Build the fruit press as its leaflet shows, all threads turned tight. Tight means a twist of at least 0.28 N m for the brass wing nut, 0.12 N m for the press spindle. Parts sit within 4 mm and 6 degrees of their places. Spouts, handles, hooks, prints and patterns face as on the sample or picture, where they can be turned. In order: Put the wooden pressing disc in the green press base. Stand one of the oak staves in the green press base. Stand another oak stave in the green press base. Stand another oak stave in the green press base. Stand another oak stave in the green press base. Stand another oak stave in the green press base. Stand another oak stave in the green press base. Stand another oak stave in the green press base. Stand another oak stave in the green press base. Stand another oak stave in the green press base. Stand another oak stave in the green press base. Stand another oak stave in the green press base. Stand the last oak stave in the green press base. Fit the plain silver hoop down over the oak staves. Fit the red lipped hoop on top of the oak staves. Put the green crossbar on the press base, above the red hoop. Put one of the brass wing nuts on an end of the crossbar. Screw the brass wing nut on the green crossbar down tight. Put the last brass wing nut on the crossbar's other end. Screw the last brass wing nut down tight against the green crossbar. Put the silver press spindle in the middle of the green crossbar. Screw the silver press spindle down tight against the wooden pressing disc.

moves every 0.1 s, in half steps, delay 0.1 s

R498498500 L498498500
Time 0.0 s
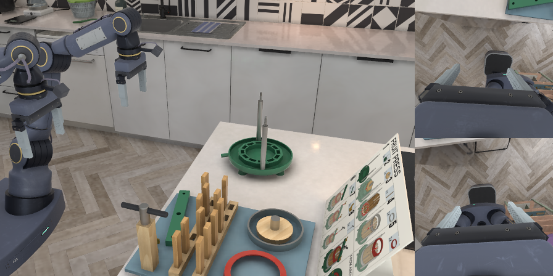C529 R398625472500600500467500405110e330599449 L441628547500600500467500406110e374602571

R498494500 L498494500
R498486500e500486500 L498484500e500486500
R496472499e498470498 L496470499e498470500
R496456499e500458498 L496456499e500458500
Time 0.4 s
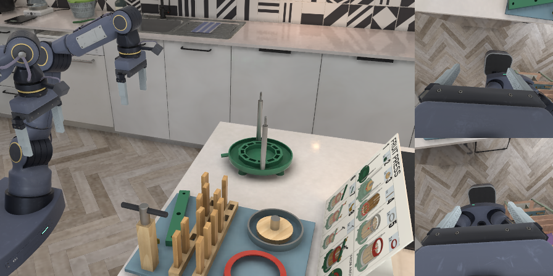C529 R398623472500600500467500405110e331598450 L441626547500600500467500406110e374601571

R496448499e504458501 L496448501e504458497
R498446500e500454514 L498444500e500456488
R498450500e501454508 L498450500e501454494
R496452501e499454504 L498452498e499454496
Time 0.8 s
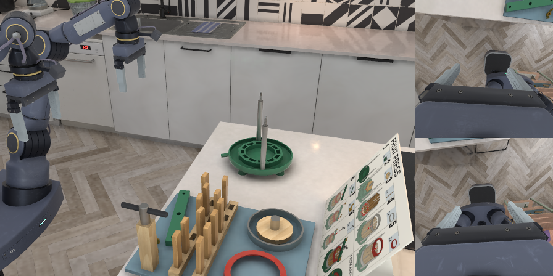C529 R398612471500600500467500405110e331589451 L441615547500600500467500406110e374592570

R498454498e501456496 L498454500e502456502
R498452500e500454500 L498452498e500454500
R498452500e502454498 L496452501e500454502
R496452501e500454502 L496452501e500454498
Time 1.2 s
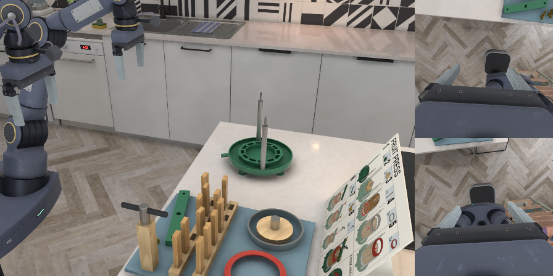C529 R398602471500600500467500405110e331579451 L441606547500600500467500406110e374583570

R498454498e502456498 L498454500e502456500
R498456500e501456496 L498454498e502456502
R498462498e501456492 L498462498e501456508
R496474501e497462494 L496472499e497464508
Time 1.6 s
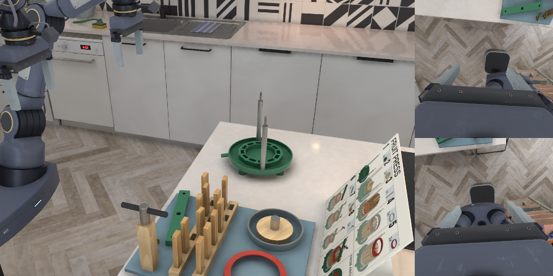C529 R398593472500600500468500405110e331570450 L441596547500600500467500406110e374573570

R496486499 Le499480504
hold
hold
R498498500 L498498500
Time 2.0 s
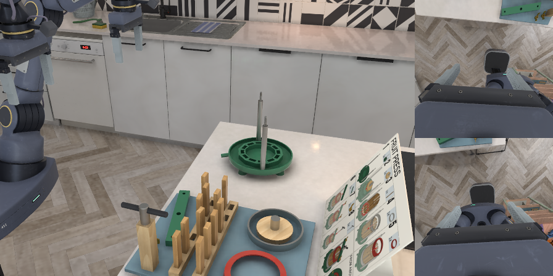C529 R398591471500600500467500405110e330565449 L440594547500600500467500406110e374568572

hold
hold
B502503500
B506509501
B511517502
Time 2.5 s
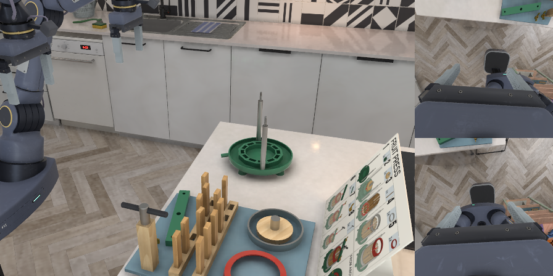C529 R398591472500600500467500405110e331565450 L441594547500600500467500406110e374568572

R503500504 B516524503
B521531504
B524536504
B528542505
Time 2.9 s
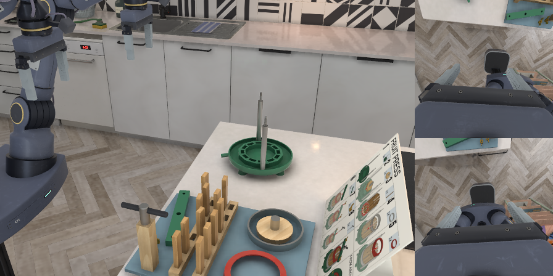C529 R407591479500600500468500405110e340565456 L449594555500600500468500405110e382568579

B531546505
B534551506
B537555507
B538558507
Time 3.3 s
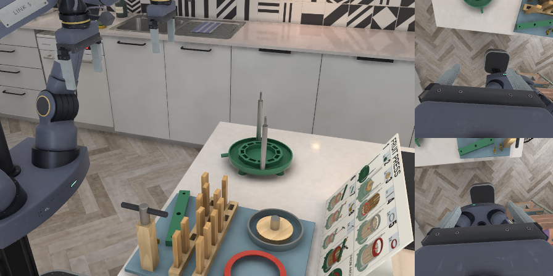C529 R426591494500600500470500405110e359565471 L467594570500600500469500405110e400568593

B541562507
B541562507
B541562508
B541561508
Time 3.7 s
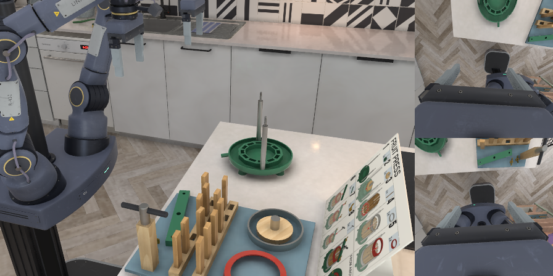C529 R450591515500600500472500404110e383565490 L489594592500600500471500404110e421568613

B540561507
B539559507
B537556506
B535552506
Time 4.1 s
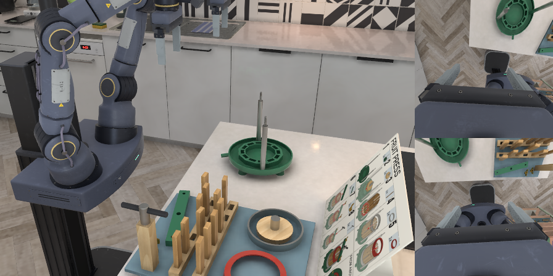C529 R474591536500600500474500404110e408565510 L512594614500600500473500404110e443568634

B533549506
B530544506
B525538505
B521532504
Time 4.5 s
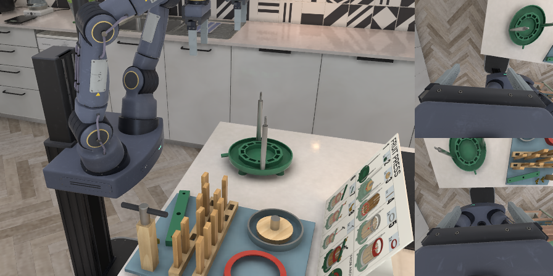C529 R493591554500600500475500403110e427565526 L530594633500600500475500403110e460568651

B517526503
B513520502
B508513501
hold
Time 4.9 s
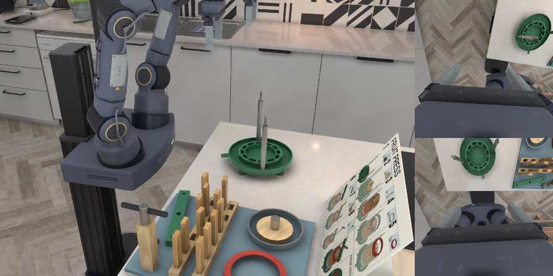C529 R503591563500600500476500403110e438565535 L539594643500600500476500403110e470568661

hold
hold
hold
hold
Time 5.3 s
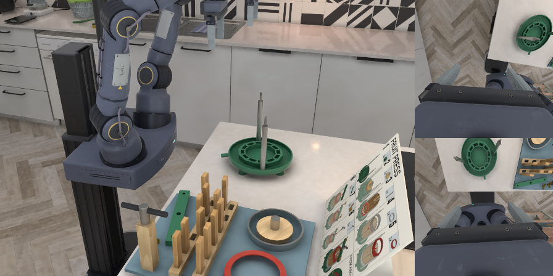C529 R504591564500600500476500403110e439565536 L539594643500600500476500403110e471568662

E498501
R496498498 E482506
E452515
L496498498 E417526
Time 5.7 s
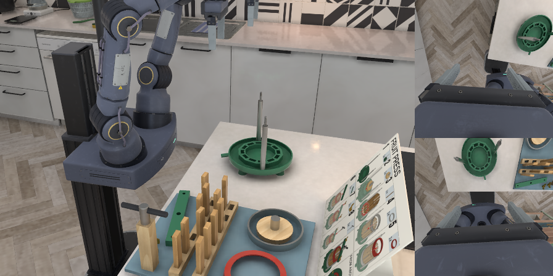C529 R504591564500600500476500403110e439565536 L540594644500600500476500403110e471568662

E389535
E377539
E385536
E412528
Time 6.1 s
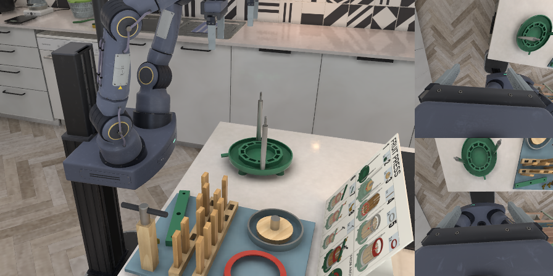C529 R504591564500600500476500403110e439565536 L540594644500600500476500403110e471568662

hold
hold
hold
hold
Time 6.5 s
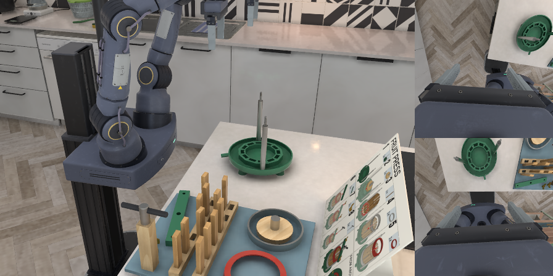C529 R504591564500600500476500403110e439565536 L540594644500600500476500403110e471568662

hold
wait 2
R495498491 L494500497
R494498479 L492504494
R489502456 L489512488500504497500
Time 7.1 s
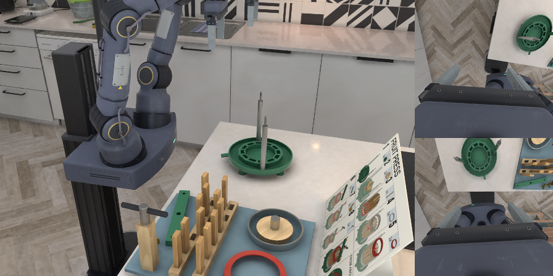C529 R504591564500600500476500403110e439565536 L540594644500600500476500403110e471568662

R485508434 L488520484499510496500
R479514410500502500500 L484528480497516494500
R476518396500504500500 L482532478497522491500
R475520389500504500500 L482536478495532489500
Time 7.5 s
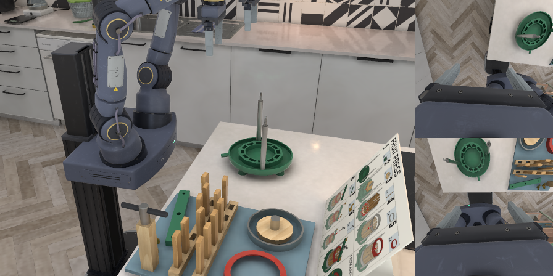C529 R502592551500600500476500403110e433565530 L538598641502600499470500405110e467567664

R475520386500504500500 L482538475492540486500
R475520389499504499500 L482536475492542486500
R472520389499504499500 L482536475492544486500
R469520389500504500500 L482538475489544486500
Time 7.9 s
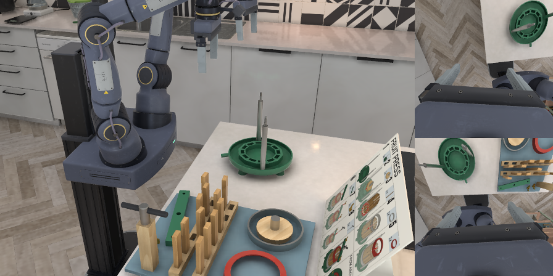C529 R497597528500600500473500404110e424566523 L534606636510599493447500415110e458567669

R468518390500504500500 L481538474488544487500
R466518391499506501500 L481536474486542488500
R464520391 L481536474486542491500
R459520395499504499500 L481536474486542491500
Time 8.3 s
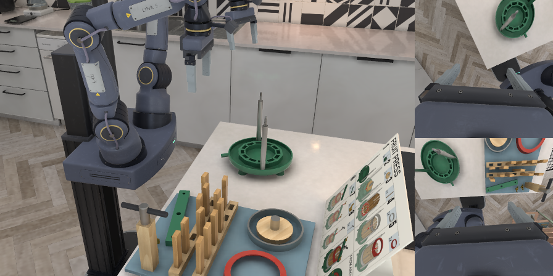C529 R491601505500600501470501405110e418566520 L531614630515597481423500436110e451567673

R454520395499504499500 L478538474486542491500
R446518399499504499500 L477538475485538492500
R439518406499504501500 L478536477487532495500
R442516420 L481532480492526497500
